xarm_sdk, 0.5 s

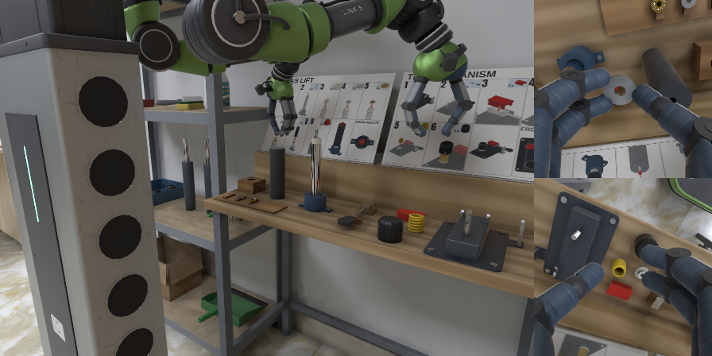R 372 -400 264, 0 0 -100, -50 86 0, 30, tips 0 -24 145, 12 23 147, -12 23 147. L 462 29 227, 0 -2 -100, 25 97 -2, 15, tips 0 16 145, 12 -19 146, -12 -15 146. Base. Camera -339 -568 337, 75 61 -24, 63 -78 -1
right.set_servo_cartesian([371.7, -400.2, 264.0, 179.9, -0.2, -149.9])
right.set_gripper_position(199)
right.move_thumb(0.0, -24.1, 145.2)
right.move_index(11.5, 22.6, 146.7)
right.move_middle(-11.5, 22.6, 146.7)
left.set_servo_cartesian([462.3, 29.2, 227.0, -179.1, 0.3, 165.4])
left.set_gripper_position(104)
left.move_thumb(0.0, 15.9, 144.7)
left.move_index(11.5, -18.6, 146.2)
left.move_middle(-11.5, -14.8, 145.7)
base.move(0.0, 0.0, 0.0)

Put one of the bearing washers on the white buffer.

right.set_servo_cartesian([371.9, -400.6, 263.7, 180.0, -0.2, -149.9])
right.set_gripper_position(203)
right.move_thumb(0.0, -24.3, 145.2)
right.move_index(11.5, 22.9, 146.8)
right.move_middle(-11.5, 22.9, 146.8)
left.set_servo_cartesian([493.1, -68.0, 260.3, -178.0, 0.3, 156.8])
left.set_gripper_position(3)
left.move_thumb(0.0, 7.2, 141.8)
left.move_index(11.5, -9.8, 143.4)
left.move_middle(-11.5, -9.1, 144.3)
base.move(0.1, 0.0, 0.0)
